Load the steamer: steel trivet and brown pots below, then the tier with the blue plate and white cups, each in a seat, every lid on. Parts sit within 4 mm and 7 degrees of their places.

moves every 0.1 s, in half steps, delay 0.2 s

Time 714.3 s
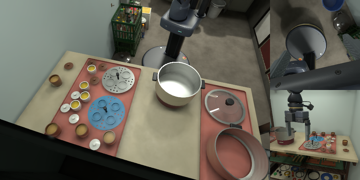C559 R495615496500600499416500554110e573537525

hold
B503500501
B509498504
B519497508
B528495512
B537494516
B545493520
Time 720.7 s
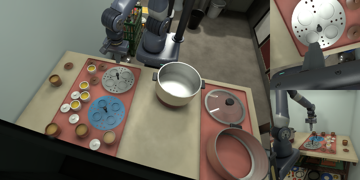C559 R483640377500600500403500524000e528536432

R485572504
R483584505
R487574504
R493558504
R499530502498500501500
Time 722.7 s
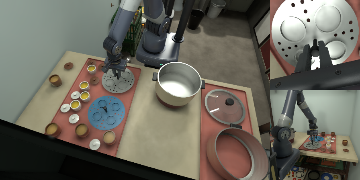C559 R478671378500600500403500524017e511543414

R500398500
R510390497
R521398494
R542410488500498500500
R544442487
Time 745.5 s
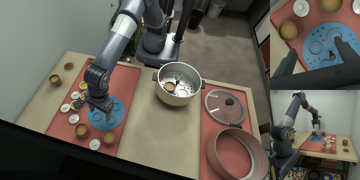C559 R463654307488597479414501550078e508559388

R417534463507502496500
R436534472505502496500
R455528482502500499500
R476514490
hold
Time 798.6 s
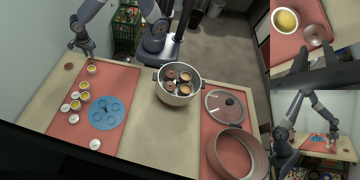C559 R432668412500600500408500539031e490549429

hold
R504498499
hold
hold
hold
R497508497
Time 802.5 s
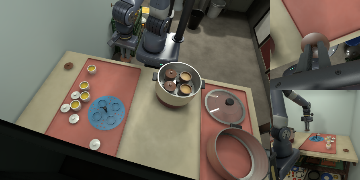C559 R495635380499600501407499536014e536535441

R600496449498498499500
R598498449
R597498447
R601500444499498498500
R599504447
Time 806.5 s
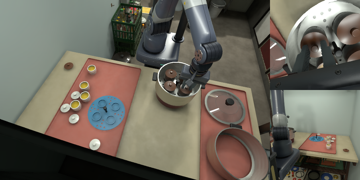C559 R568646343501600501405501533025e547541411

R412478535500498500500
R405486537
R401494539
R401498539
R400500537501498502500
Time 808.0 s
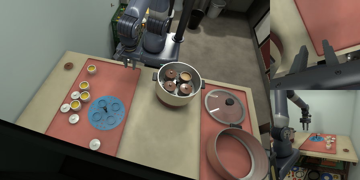C559 R496641370501600500405501530032e531536431

R402516536
R400516537501498502500
R400516537
R402518536
R402520536
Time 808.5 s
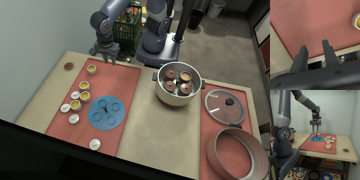C559 R469645380501600500404501529032e520538427

R400520537
R402520534501498502500
R404520534
R404522536
R404524536
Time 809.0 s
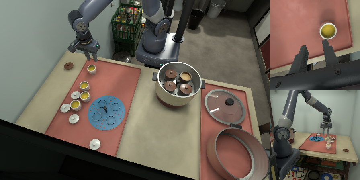C559 R442650390501600500404501528032e503544424

R404526536
R406526535501498502500
R408528534
R408534536
R414538533
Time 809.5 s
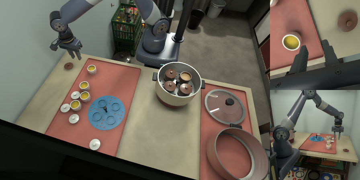C559 R418656398501600500404500527032e484555424

R434538525500498500500
R457536516
R482522509
R496506501
R502498499
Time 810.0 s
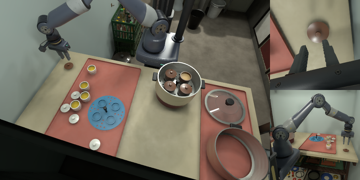C559 R396667407501600500403501526032e468569425

hold
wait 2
R504498499
R506498498
hold
hold
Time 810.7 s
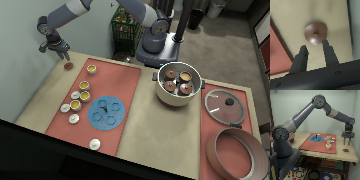C559 R395668407500600500403500526032e468570425

hold
R495506497
R490516494
R494528493
R499536496
R502544499
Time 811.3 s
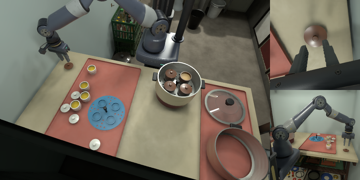C559 R394670406500600500403500526032e467571425

R502542501500500500468
R501526502
R501512502
hold
hold
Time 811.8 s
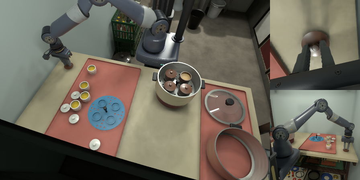C559 R394680406501600500403501526017e463576424

hold
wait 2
R502472499
R502442501
R502414501
R506402500
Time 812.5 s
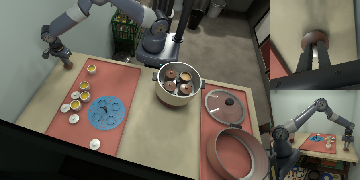C559 R394678406501600500403500526013e464575424

R524404495
R545418491
R568432485
R586444480
R597454477500498500500
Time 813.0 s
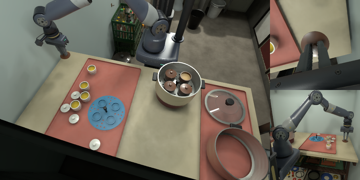C559 R400653404500600500403500526013e474563425

R601462475
R603468475
R604472477499498498500
R604476477
R603480475
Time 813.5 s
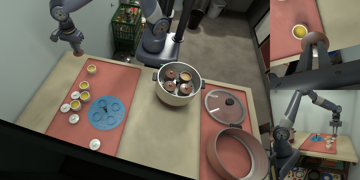C559 R427642398500600500403500525013e495547426

R603482475
R603484475500498500500
R603486475
R605486474
R605488474
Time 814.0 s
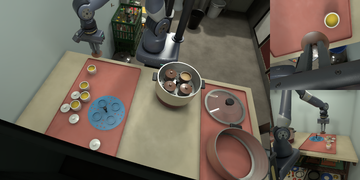C559 R455637391499600500403499523013e516538430

R603490475499498498500
R603492475
R605492474
R604494472
R604494472499498498500
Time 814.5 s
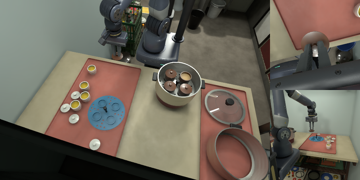C559 R484634385500600500403500522013e533535438

R604496472
R603496473
R604498472
R602498471499498498500
R604502471
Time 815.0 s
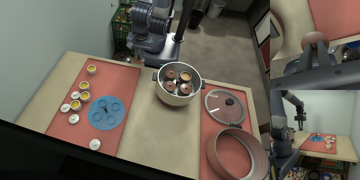C559 R512633378500600500402500522013e539535447

R606502470
R604504471
R604506471499498498500
R605508468
R604510471
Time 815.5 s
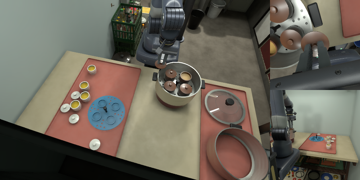C559 R540634371500600500402500521013e537535446

R604516471
R598522472
R575528479499498498500
R552530485
R526520490
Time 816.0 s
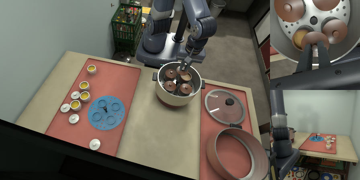C559 R567639364500600501402500520013e541536432

hold
hold
hold
hold
hold
R496500499
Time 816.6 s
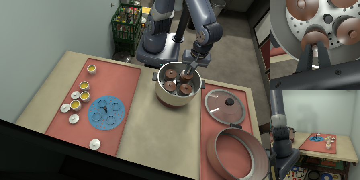C559 R572642362501600500402501519013e544537427

hold
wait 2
R499504502
R499508502499500498500
R499510502
R499510502
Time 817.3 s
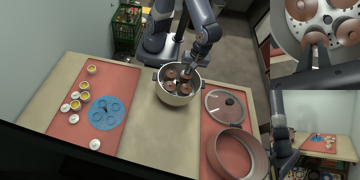C559 R572643362501600500402501519013e544537426

R500510500
R498506501500500500511
R498502501
hold
hold
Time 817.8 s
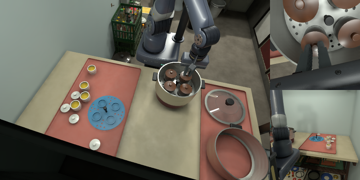C559 R572646362501600500402501519018e544537425

R499500502
hold
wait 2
R499478496500504500500
R502456487500508500500
R511452466498514501500
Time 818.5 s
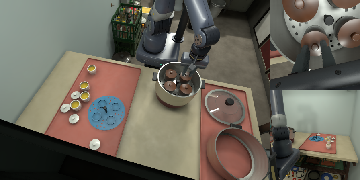C559 R572645363501600500402501519024e544537425

R522464444500518500500
R531480425500520500500
R535494411500522500506
R536504407500524500500
R536512407500524500500
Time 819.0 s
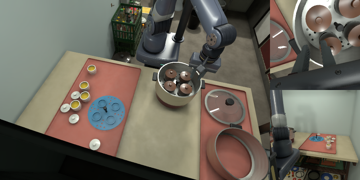C559 R578636348501600500406501534024e547538420

R536516407498524501500
R536520409498524501500
R537524411498524501500
R535528411498524501500
R535532411498524501500
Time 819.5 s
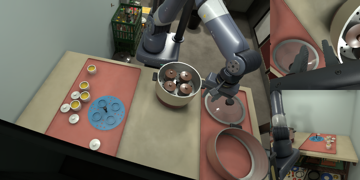C559 R587640325500600500415500553030e556549397

R534534414500524500500
R534536415499524498500
R530538421498522499500
R522538440498518501500
R514534463498514501500
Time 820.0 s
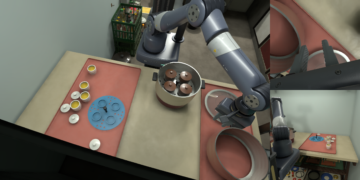C559 R598650299500600501431500572030e565569376

R507518481
R503502495498502499500
hold
hold
R499498502
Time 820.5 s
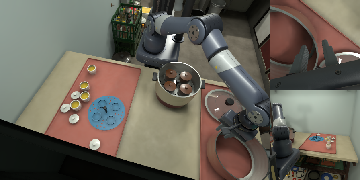C559 R601656291500600500437500578030e568583368

hold
R499508502
R499528504
R500542506
R499546504
R499546502
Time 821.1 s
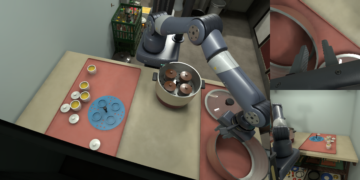C559 R601660292500600500437500578030e568583368

R499548502
R499538502500500500469
R499520502
hold
hold
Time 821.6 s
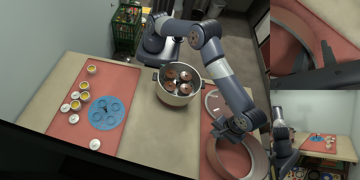C559 R601672292500600500437500578027e569587366

R499498502
hold
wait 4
R499498504
R500498506
hold
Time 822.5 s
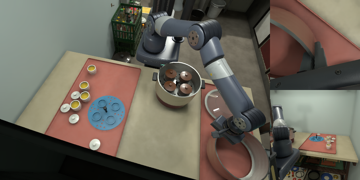C559 R601673292500600500437501578003e569587366

hold
hold
R499470502
R499442502500500500500
R500414500
R496400499497498497500
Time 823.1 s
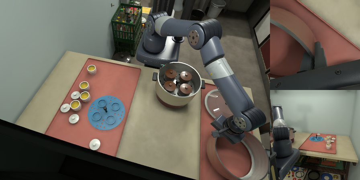C559 R601671293499600501437499578003e569587366

R485404498498486499500
R471416500498474499500
R455428511498468499500
R444432522498466499500
R440440530499464498500
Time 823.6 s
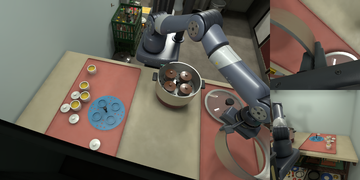C559 R599650292499600501431499573003e566579370

R439450534499464498500
R438460536499464498500
R436462539499464498500
R441468540499466498500
R443472539499464498500
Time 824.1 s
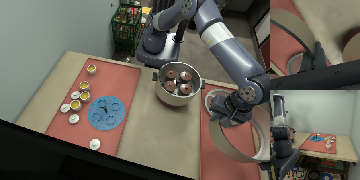C559 R584635299499600500411499545003e557563380

R443476541499464498500
R444478539499464498500
R449482539499464498500
R449484539499464498500
R451486541501464498500
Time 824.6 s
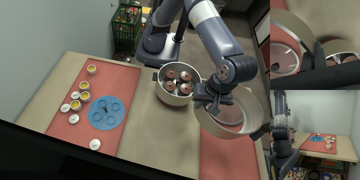C559 R566628310499600500400499508003e548552391

R456486542501464498500
R458490541501466498500
R458492543501464498500
R461496544501464498500
R463496546501464498500
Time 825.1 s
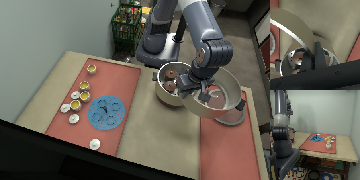C559 R554625320499600500404499473003e543545402

R466500547501464498500
R469504544501464498500
R474512541501468498500
R480516533501474498500
R490512522503484497500
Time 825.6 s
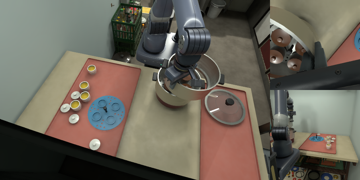C559 R544626332499600499419499441003e539540412

hold
R499498502502500499500
hold
R501496502503500497500
hold
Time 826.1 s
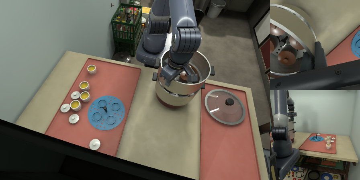C559 R541629336499600499427499431003e538539415

hold
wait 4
R500498500
hold
hold
hold
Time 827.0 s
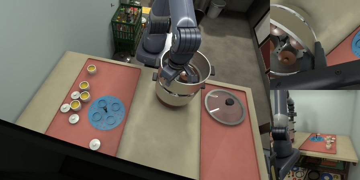C559 R542629336500600500427500431003e538539415

R501506502501502498500
R501514504499502496500
R501518504
R501518502
R501514502
R501508502500500500512
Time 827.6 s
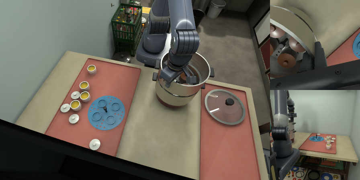C559 R542632336500600499427499432003e538539414

hold
hold
hold
hold
hold
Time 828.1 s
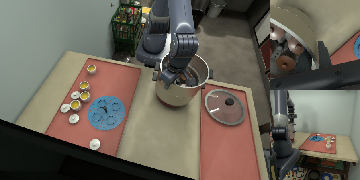C559 R542634336500600499427499432015e538540413

R499474502
R498446501
R494422500498504501500
R485420500500510500500
R464436498500512500500
R444466493500512500500
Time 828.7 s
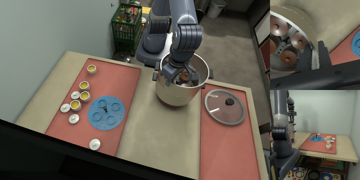C559 R542624336500600498426499433015e538539417

R423496491500516500500
R407518489500518500520
R403536488500518500500
R406546489500518500500
R412552490501520502500
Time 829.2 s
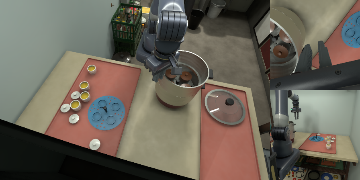C559 R525617334500600498418499443016e534539416

R414554489501520502500
R414558489500518500500
R416560491500518500500
R418562490501518502500
R421564491501518502500
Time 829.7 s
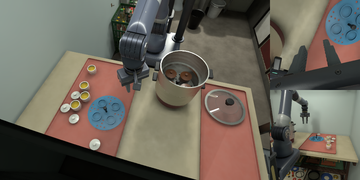C559 R501632330501600499409500459035e525543406

R421568491500520500500
R423568491500520500500
R424570490501520502500
R429570493499518502500
R446562494498514501500
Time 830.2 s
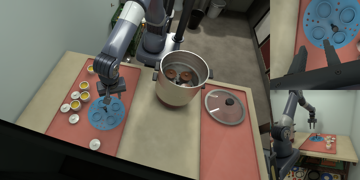C559 R479650327501600500403501476035e512553394

R466546497500510500500
R483524499
hold
hold
hold
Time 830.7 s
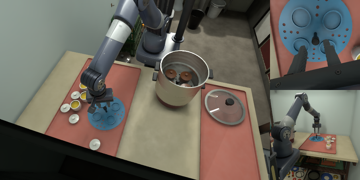C559 R466664325500600500401500487035e503562387

hold
hold
R502498501500502500500
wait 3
R500516500
R498536499
